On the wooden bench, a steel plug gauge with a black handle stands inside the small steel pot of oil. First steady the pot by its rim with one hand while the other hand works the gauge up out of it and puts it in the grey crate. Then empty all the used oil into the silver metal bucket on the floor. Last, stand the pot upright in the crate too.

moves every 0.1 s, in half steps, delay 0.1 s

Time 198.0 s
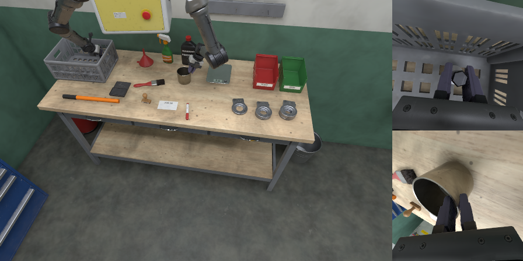C552 R476764587455589491587546516012e517687521 L303760640510576564599500485020e302659562

L498498500
L498500502500500500520
hold
L500500500
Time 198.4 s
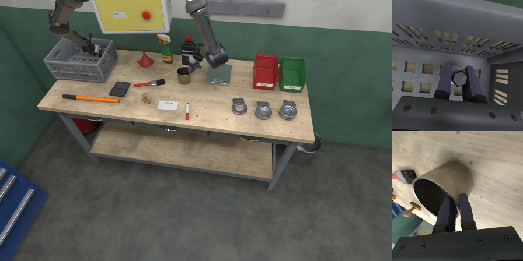C552 R476764587455589491587546516012e517687521 L302760641510577564599500485020e303659563

hold
hold
hold
hold
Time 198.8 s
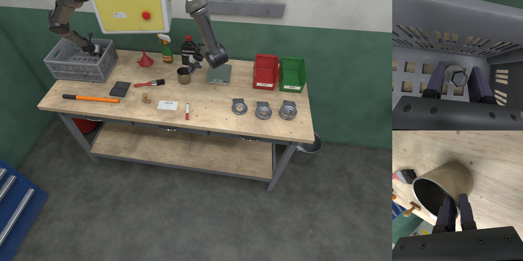C552 R476764587455589491587546516012e517687521 L302760641510576564599500485040e303659562

hold
R500498500500500502513 L500490496
L497472488
R500500500502500496500 L497454480
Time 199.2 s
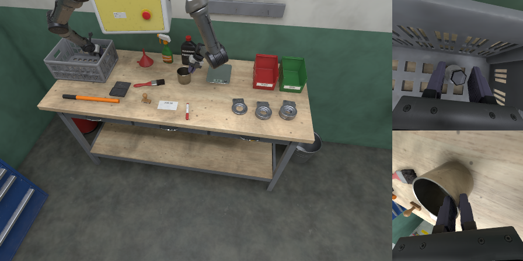C552 R476764587454588491587547516012e517687521 L302758640510577564599500485040e302658562

R500502502503500488500 L501438476
R500504500503500480500 L509426478500500500500
R500506500505500474500 L519418479
R500506500506498470500 L529416479
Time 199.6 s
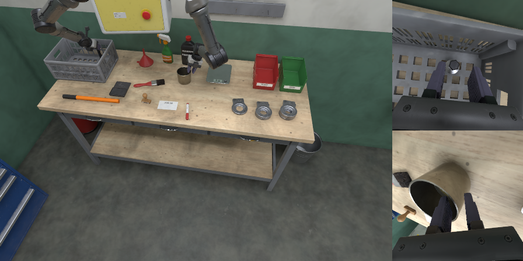C552 R476764588464593493592536517025e516687521 L303744635509577563599500485040e291651551

R502506500506498466500 L533418480500500500500
R502506500506500466500 L529430485
R502506502506500468500 L521448489
R502514500505500474500 L514468491
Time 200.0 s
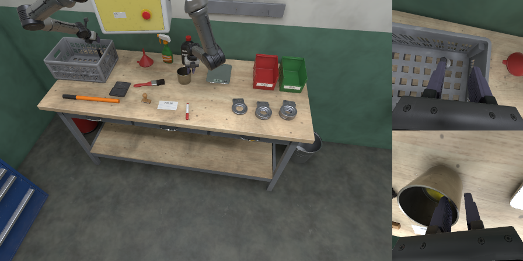C552 R477766588489599498597511519025e513688520 L310727631509577563599500485040e283642542

R498526502503500484500
R498526500502500492500
R500512500
L502500500
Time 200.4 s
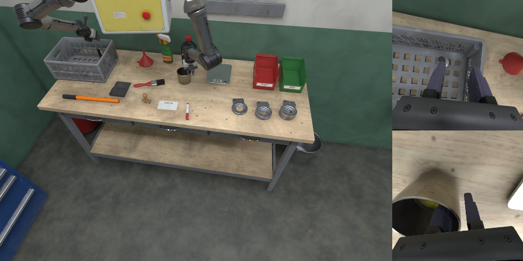C552 R477770588500600500598500519025e509689521 L311724630509577563599500485040e282639540

hold
hold
R500500500500500500475
hold
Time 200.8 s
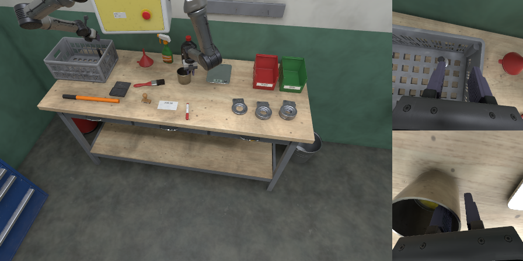C552 R477770588500600500598500519025e509689521 L311724630509577563599500485040e282639540

hold
hold
hold
hold
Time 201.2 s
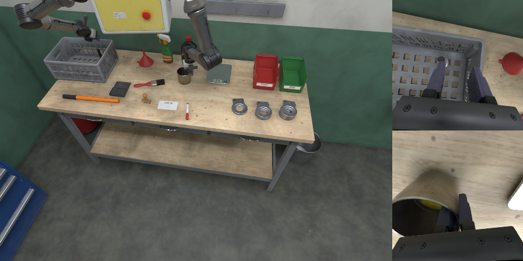C552 R477770588500600500598500519009e509689521 L311724630509577563599500485040e282639540

hold
hold
R502492500 L501502490502500500500
R502472500 L507504472506498498500
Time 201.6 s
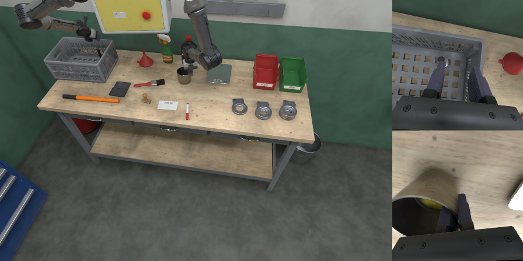C552 R477770588499600500598501520008e509689521 L311724630509577564599500485040e282639540

R504452500 L510506453510496495500e498508454
R510440499 L515508439514494493500e503516436
R514436501 L517510431516494493500
R520434501498498502500 L516512425516494493500
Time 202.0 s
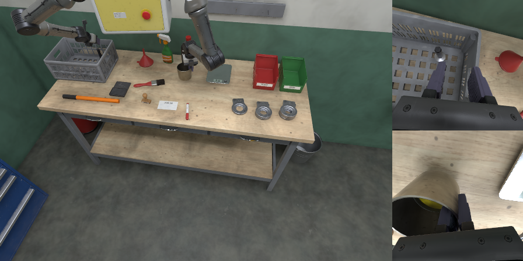C552 R478759588500600501598500519008e512688519 L314725619510571570599498488040e282641531

R524432503498496500500 L514510423518494493500
R528428505500496500500 L516510419518494493500
R534422502500496500500 L516512413518494493500
R540418502500496500500 L518512413520492493500
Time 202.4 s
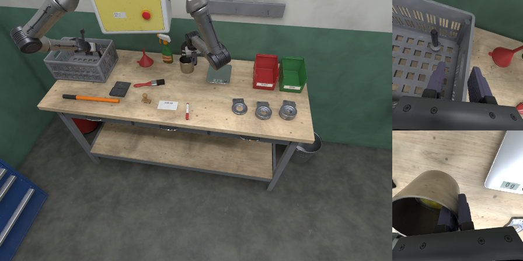C552 R483746588500600500598500522008e520685517 L317727604510562578599494492040e289650507

R542418504500496500500 L518512411520492493500
R542420502 L518512413520492493500
R538424504498496500500 L516510421518494495500
R530440502 L515508437514494495500
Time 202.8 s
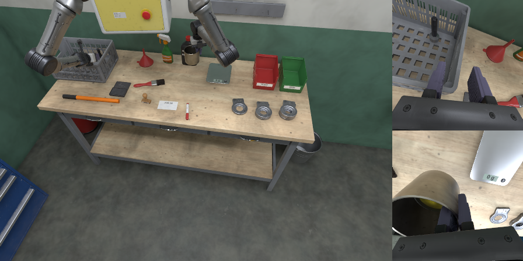C552 R493726589500600500597500525008e530680517 L321730582508548587599489497040e314660477

R520458503500498502500 L510506457510496495500
R508478502 L505504478506498498500
L502500494
R498498502500500500500
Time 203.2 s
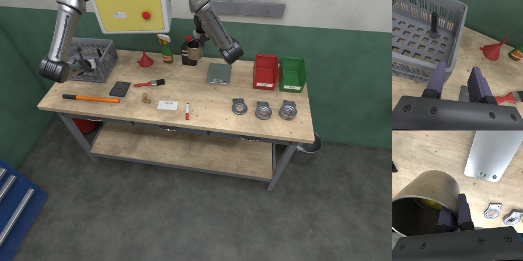C552 R497718589500600499596500526008e535677517 L323731574507543590599487498040e331663467

hold
hold
R500500500
L500500502
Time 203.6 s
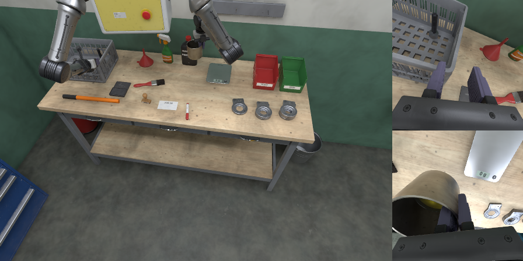C552 R496718589500600500596500526008e535677518 L323731574507543590599487498040e331663467

R500502500 L500502502
hold
hold
R500498500
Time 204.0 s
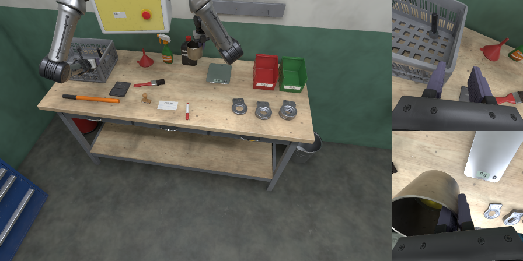C552 R496718589500600500596500526008e535677518 L323731574507543590599487498040e331663467

hold
hold
B499497501
B499493503
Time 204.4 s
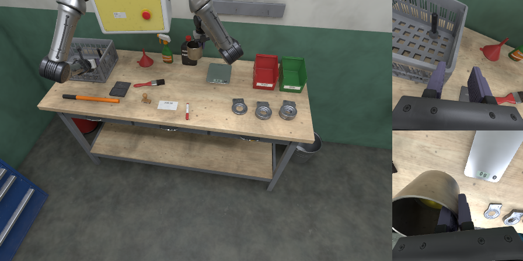C552 R496718589500600500596500526008e535677518 L323731574507543590599487498040e331663467

B498489505
B497486506
L500500498 B497483507
B497480508
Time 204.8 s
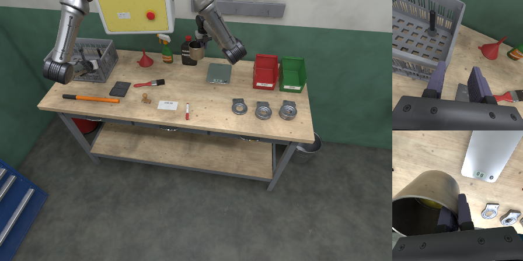C552 R500718589500600499596500528008e539677518 L327731572506543590599487500040e336663465

B496476510
B494472512
B493469513
B493466514
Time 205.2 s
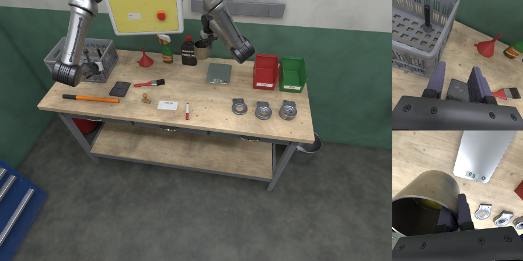C552 R509718590500600499595500531008e549677520 L336731567503543590599487503040e348663461

B492462516
B490459517
B489457518
B488454519
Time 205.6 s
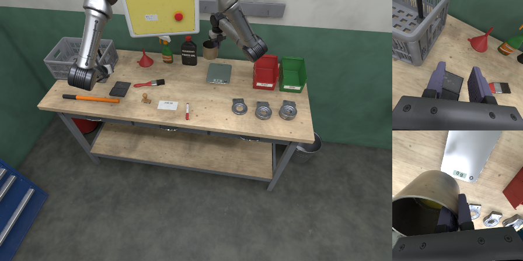C552 R523718591500600499593500536008e566677523 L351731559498543590599487508040e368663454

B487451520
B485448521
B483446522
B481443523
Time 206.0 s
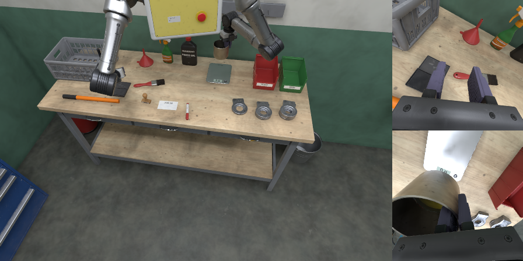C552 R540718591500600500591500541008e587677526 L371731549493543590598487514040e393663446

B480442524
B478440525
B476439526
B474437526
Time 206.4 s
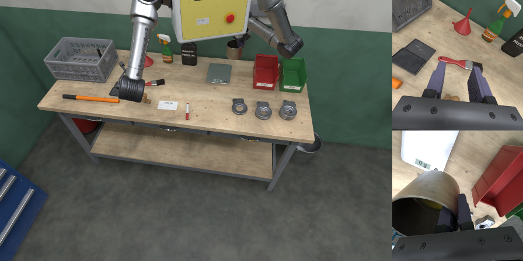C552 R561718591500600500588500548008e612677530 L396731536486543589597487521040e425663435

B472436527
B470436527
B469436528
B467435528
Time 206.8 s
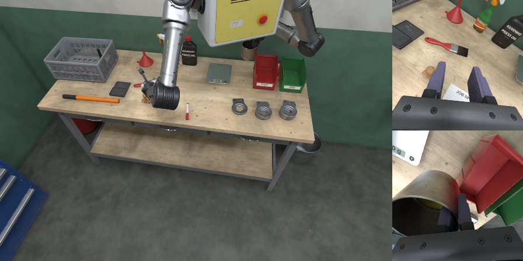C552 R585718590500600499583500555008e640677534 L424731521479543588595487529040e461663424

B464434528
B463435528
B462436528
B460437529
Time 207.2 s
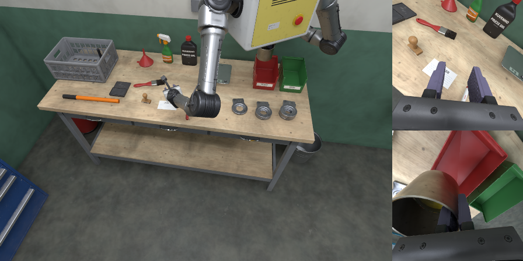C552 R609718589500600500578500562008e669677538 L455731506471543586592487538040e501663413

B459438529
B458439528
B457441528
B456443528
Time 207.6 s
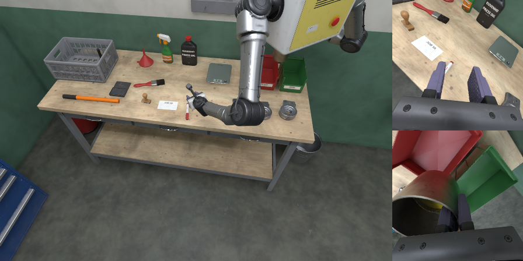C552 R633718587500600500572500569008e698677541 L487731491464543583588487545040e541663402

B456444527
B456446526
B455448526
B455451526
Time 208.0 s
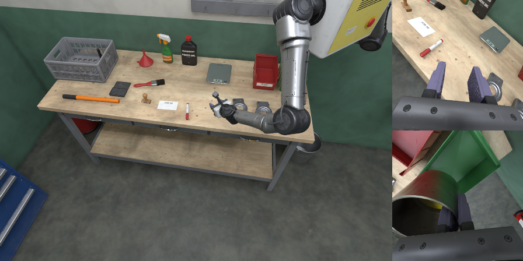C552 R656718584500600500566500575008e724677545 L519731477457543579584487553040e580663393

B456453525
B457455524
B457458523
B458461522
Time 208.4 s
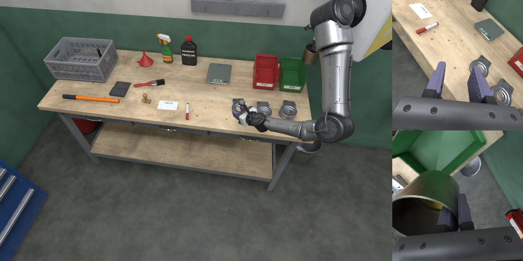C552 R676718581500600500560500580008e748677547 L548731464451543576580487559040e616663385

B460464522
B462466521
B463468519
B465471518
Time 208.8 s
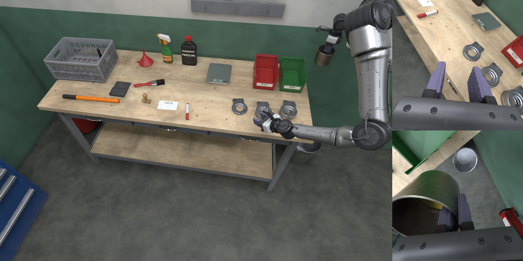C552 R693718578500600500555500583008e767677549 L572731452446543572576487564040e646663378

B467474517
B469476516
B471478515
B474480513
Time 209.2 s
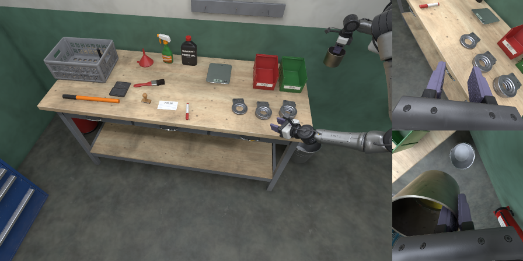C552 R706718575500600500551500586008e782677551 L592731443442543570572487568040e670663373

B477483511
B479486510
B482488509
B485489508
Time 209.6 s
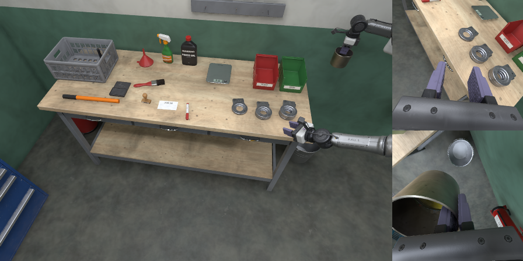C552 R715718573500600500548500588008e792677551 L605731437440543568570487570040e687663370

B489492506
B491494504
B494496503
B497498502
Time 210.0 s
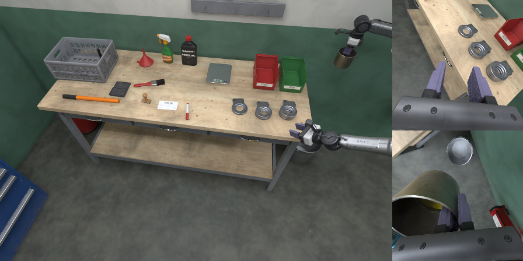C552 R719718573500600500546500589008e797677552 L612731435439543567569487572040e695663369

hold
hold
hold
hold
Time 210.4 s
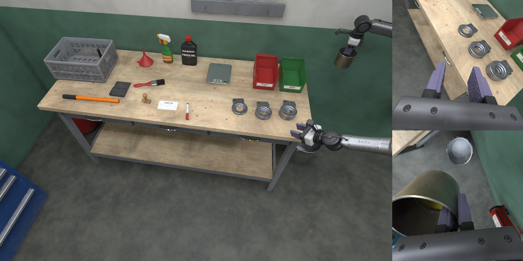C552 R719718573500600500546500589008e798677552 L612731435439543566568487572040e697663368

R500500500 L500502500
R500506500e500508500 L500508500e500508500
R500516500e500518500 L500516500e500516500
R500524500e500526500 L500524500e500524498
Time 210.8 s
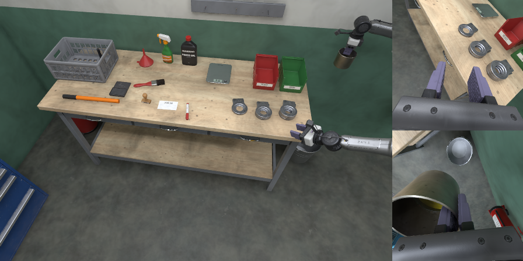C552 R719719573500600500546500589008e798677552 L612732435439543566569487572040e697664369

R500528500e500532502 L500530500e500532498
R500536500e500538502 L500538500e500538500
R500542500e500540500 L500544500e500544502
R500550500e500542498 L500550500e500548506
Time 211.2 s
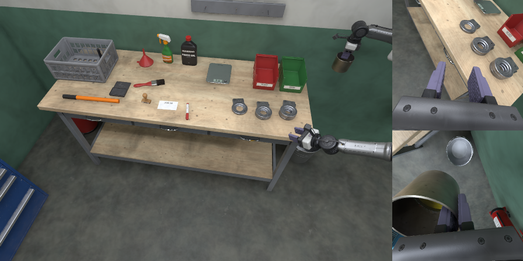C552 R719727573500600500546500589008e798684552 L612740434439543566569487572040e697671369

R500550500e500544498 L500552500e500548506
R500542500e500542500 L500546500e500544502
R500538500e500540500 L500540500e500540500
R500538500e500540500 L500538500e500538500
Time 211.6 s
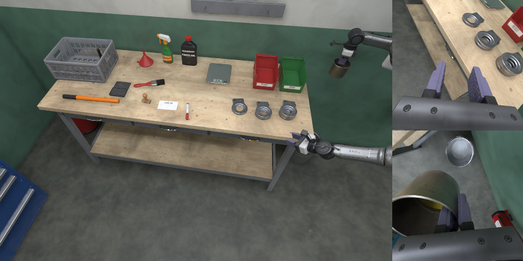C552 R719737572500600500546500589008e798694552 L612750434439543566569487572040e697681370

R500540500e500540500 L500540500e500540500
R500536500e500540500 L500538500e500540498
R500538500e500540500 L500540502e500540500
R500538500e500540500 L500540500e500540500
